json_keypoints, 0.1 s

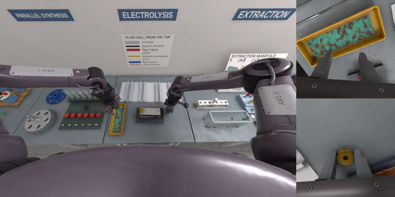R 455 -156 867, 0 0 -100, -92 38 0, 29. L 400 208 970, 0 0 -100, 89 -46 0, 46. Base. Head 0 57. Camera 126 1 1543, 54 0 -84, 0 -100 0
{"right": {"points": [455.1, -156.5, 987.2, 477.7, -165.8, 867.2, 432.4, -147.1, 867.2]}, "left": {"points": [400.2, 208.3, 1090.1, 429.4, 192.8, 970.1, 370.5, 223.4, 970.2]}, "base": [0.0, 0.0, 0.000], "head": [0.001, 0.999]}

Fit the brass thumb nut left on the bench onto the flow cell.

{"right": {"points": [455.1, -156.3, 992.5, 464.3, -160.1, 872.5, 445.8, -152.4, 872.5]}, "base": [0.0, 0.1, 0.000], "head": [0.002, 0.997]}
